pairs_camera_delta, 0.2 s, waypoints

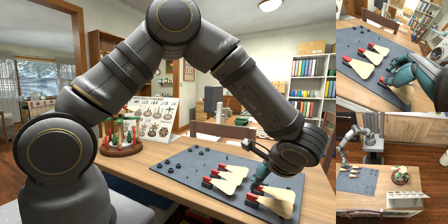R 242 198 477, -32 85 41, 64 -12 76, 22, tips 13 22 105, 20 57 105, 5 56 105. Base. Camera 1190, 0 -99 -16

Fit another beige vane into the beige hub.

position x=+0 y=+4 z=+0 rotation rx=-0.1 ry=+0.1 rz=-0.1 thumb thumb_x=+0 thumb_y=-1 thumb_z=+0 index index_x=+0 index_y=+0 index_z=+0 middle middle_x=+0 middle_y=+0 middle_z=+0 | base forward=+0 left=+0 turn_left=+0.0
